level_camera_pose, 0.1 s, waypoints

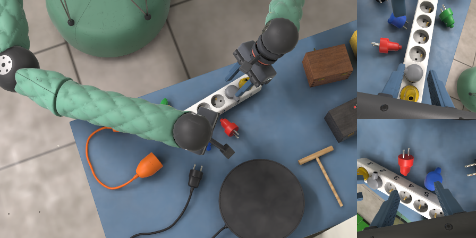R 6 1496 406, 18 94 28, -38 33 -87, 61. L 78 1503 531, -49 82 -30, -52 0 85, 40. Camera 2395, -5 96 28, 100 5 0
R502874351518594528462533413061 L519876383451582470448500585040

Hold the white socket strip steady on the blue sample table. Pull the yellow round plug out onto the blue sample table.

R502874358525593526478531408065 L529874388449581469448500585040
